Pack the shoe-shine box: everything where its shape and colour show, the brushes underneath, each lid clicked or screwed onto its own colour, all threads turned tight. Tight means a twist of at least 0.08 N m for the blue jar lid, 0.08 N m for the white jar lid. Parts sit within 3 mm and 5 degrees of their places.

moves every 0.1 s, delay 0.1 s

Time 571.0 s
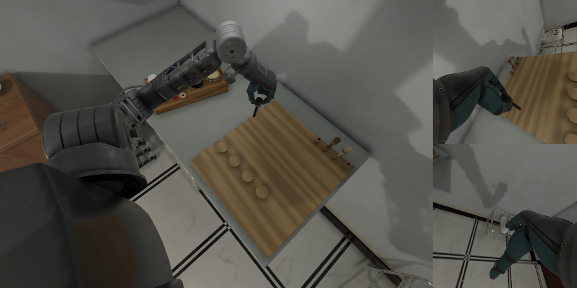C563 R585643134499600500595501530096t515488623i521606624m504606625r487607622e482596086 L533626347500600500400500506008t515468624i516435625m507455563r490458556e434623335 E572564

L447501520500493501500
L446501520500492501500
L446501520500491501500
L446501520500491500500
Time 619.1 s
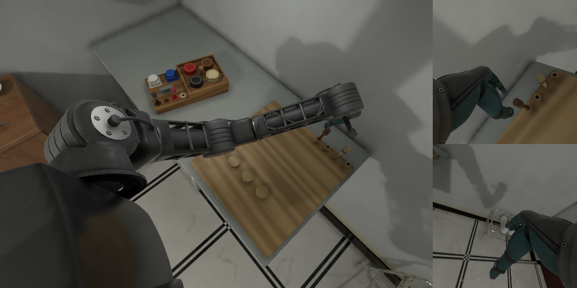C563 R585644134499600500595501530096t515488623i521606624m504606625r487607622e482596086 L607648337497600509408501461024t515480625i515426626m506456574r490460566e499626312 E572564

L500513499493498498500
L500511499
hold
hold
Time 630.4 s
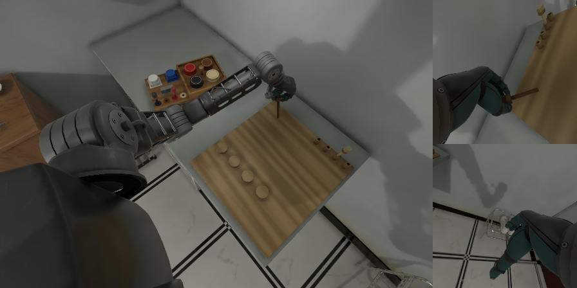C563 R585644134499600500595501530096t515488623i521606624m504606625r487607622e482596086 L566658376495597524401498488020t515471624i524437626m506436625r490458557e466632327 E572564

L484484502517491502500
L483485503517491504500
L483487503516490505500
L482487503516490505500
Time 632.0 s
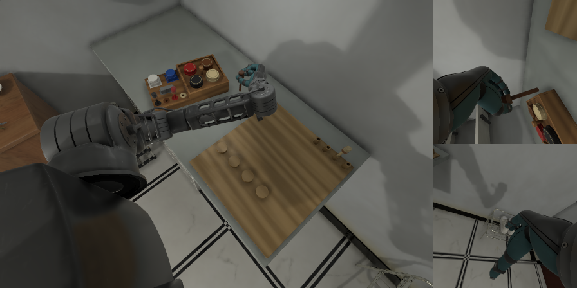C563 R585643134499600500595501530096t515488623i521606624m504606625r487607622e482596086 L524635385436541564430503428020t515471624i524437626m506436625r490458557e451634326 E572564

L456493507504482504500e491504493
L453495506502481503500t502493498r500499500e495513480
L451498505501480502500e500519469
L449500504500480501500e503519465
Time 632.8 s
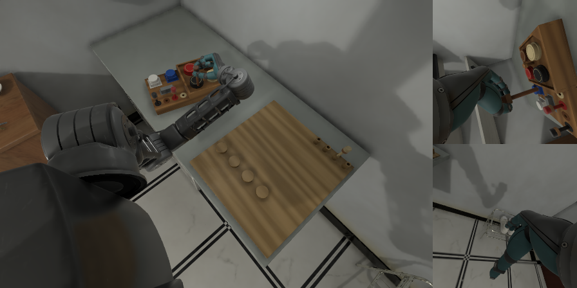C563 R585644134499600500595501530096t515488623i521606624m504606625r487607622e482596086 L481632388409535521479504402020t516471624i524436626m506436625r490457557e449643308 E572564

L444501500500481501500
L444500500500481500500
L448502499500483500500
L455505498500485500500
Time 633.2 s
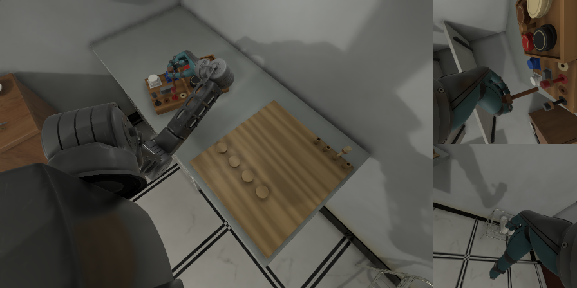C563 R585644134499600500595501530096t515488623i521606624m504606625r487607622e482596086 L454632387407535492510503401020t516471624i524436626m506436625r490457557e448645301 E572564

L470514499500490500500
L487525500500495500500
L497531500e494501493
L500532500e490500496
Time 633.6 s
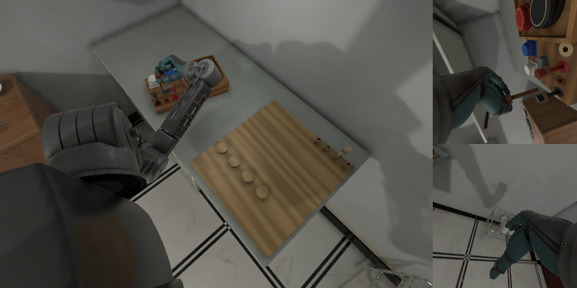C563 R585643134499600500595501530096t515488623i521606624m504606625r487607622e482596086 L446642386408534483520503402019t516471624i524436626m506436625r490457557e446646299 E572564

L500528500e492500496
L500523500
L501515500
hold
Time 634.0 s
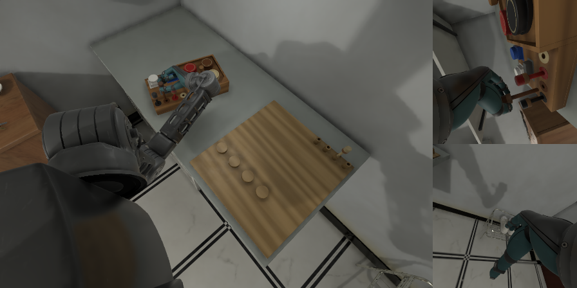C563 R585644134499600500595501530096t515488623i521606624m504606625r487607622e482596086 L446651386408534483520503402019t516471624i524436626m506436625r490457557e444646298 E572564

hold
hold
L500501500501500499500
L499502500501500498500
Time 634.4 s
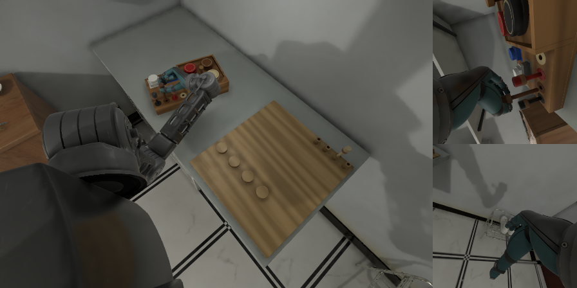C563 R585644134499600500595501530096t515488623i521606624m504606625r487607622e482596086 L446652386408535483519504402019t516471624i524436626m506436625r490457557e444646297 E572564

L499502500501500497500
L499502501
hold
hold
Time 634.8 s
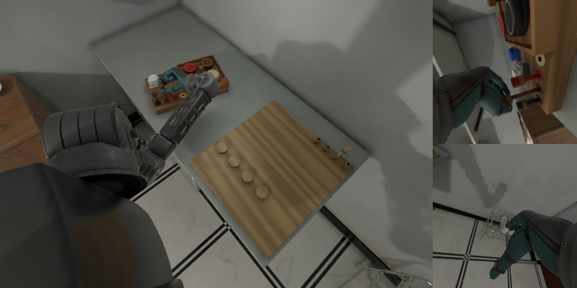C563 R585644134499600500595501530096t515488623i521606624m504606625r487607622e482596086 L446653386409538483520504402019t516471624i524436626m506436625r490457557e444646297 E572564

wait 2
L501500500
L501501500
Lt500493499
L500502500
L500503500
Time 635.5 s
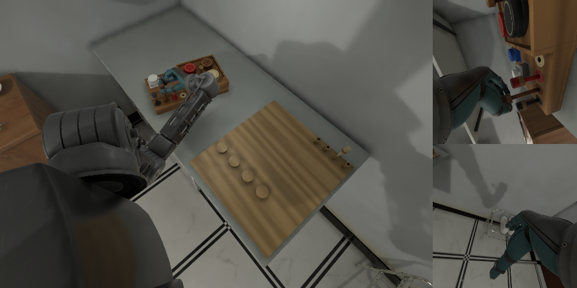C563 R585644134499600500595501530096t515488623i521606624m504606625r487607622e482596086 L446653386409538483519504402019t515471624i524436626m506436625r490457557e444646297 E572564

L500503500
L500503500
L500503500
hold
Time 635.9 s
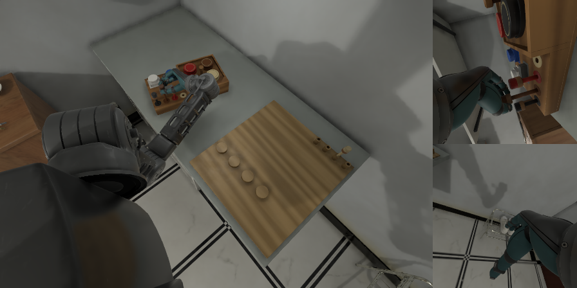C563 R585644134499600500595501530096t515488623i521606624m504606625r487607622e482596086 L446654386409538483519504402019t515471625i524436626m506436625r490457557e444646296 E572564

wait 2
L500501500
L500503500
L500505500
L500505500
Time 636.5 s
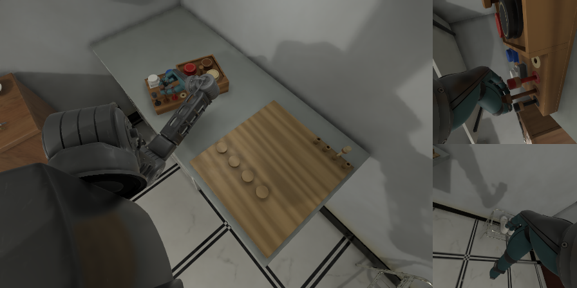C563 R585644134499600500595501530096t515488623i521606624m504606625r487607622e482596086 L446655386409538483519504402019t515471625i524436626m506436625r490457557e444646296 E572564

L500505500
L500505500
L500506500
L500506500
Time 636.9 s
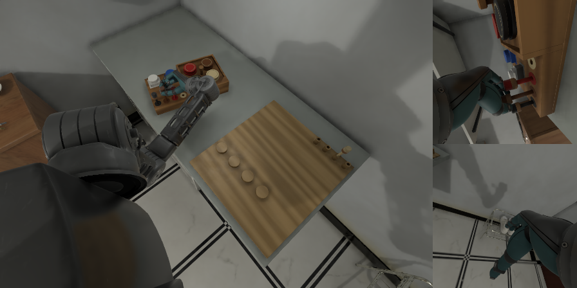C563 R585644134499600500595501530096t515488623i521606624m504606625r487607622e482596086 L446657386409537483519504402019t515471625i524436626m506436625r490457557e444646296 E572564

L500505500
L501505500
L501505500
L500505500
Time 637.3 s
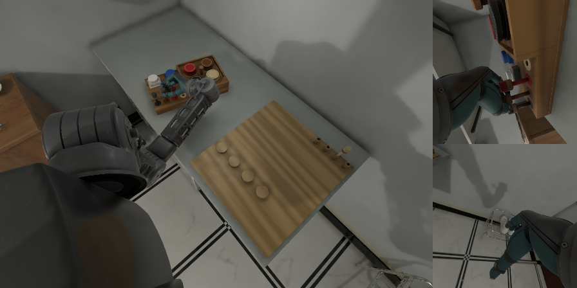C563 R585644134499600500595501530096t515488623i521606624m504606625r487607622e482596086 L446660386409537483520504402019t515471625i524436626m506436625r490457557e444646296 E572564

L500504500
hold
L500501500
hold
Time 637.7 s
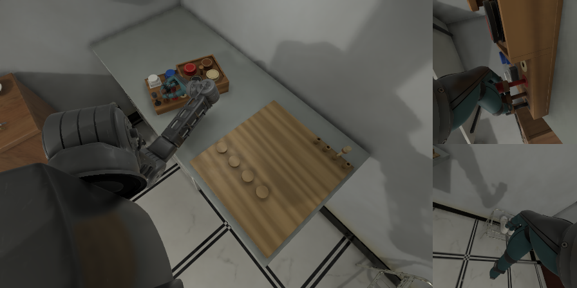C563 R585644134499600500595501530096t515488623i521606624m504606625r487607622e482596086 L446662386409538484519504402019t515471625i524436626m506436625r490457557e445646295 E572564

hold
Lt501496499i500502499m500501500
Lt499500500i500501500m500501500
Lt500502500i500498500m500498500
Lt500504500i500496500m500496500
Lt500509500i500490500m500490500r500501502
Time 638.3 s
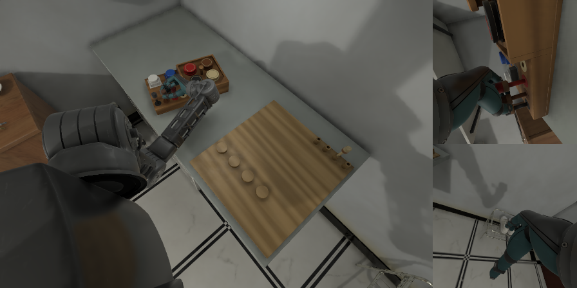C563 R585644134499600500595501530096t515488623i521606624m504606625r487607622e482596086 L446662386409538483519504402022t515473625i524435626m506435625r490457557e445646295 E572564

Lt500507500i500492500m500493500r500501505
Lr500501505
Li500499500m500499500r500501505
Lr500501504
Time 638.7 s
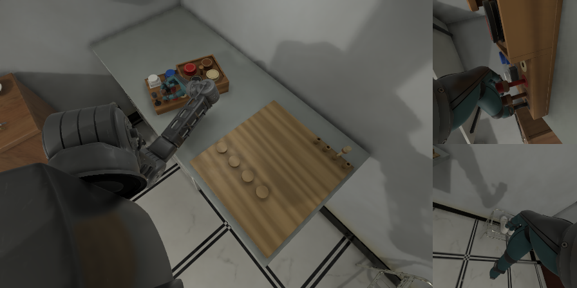C563 R585644134499600500595501530096t515488623i521606624m504606625r487607622e482596086 L446662386409538483519504402037t515480625i524427626m507428625r490459562e445646295 E572564

hold
L500492500
L500479500t500499500r500500501
L505468498500502500500
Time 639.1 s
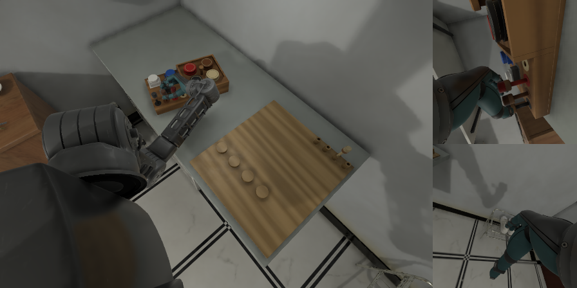C563 R585643134499600500595501530096t515488623i521606624m504606625r487607622e482596086 L446659386409538483519504402038t515480625i524427626m507427625r490460565e445646295 E572564

L516464494500506500500
L530471489500510500500
L543484484500514500500e502502493
L551495481500517500500e503502491
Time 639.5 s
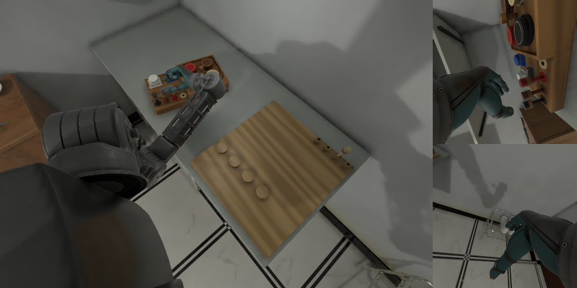C563 R585644134499600500595501530096t515488623i521606624m504606625r487607622e482596086 L455646383408538494508504400037t515479625i524427626m507427625r490460566e445646295 E572564

L553499481500518501500
L553499481500518501500
L553499481500518500500
L552499481499518500500
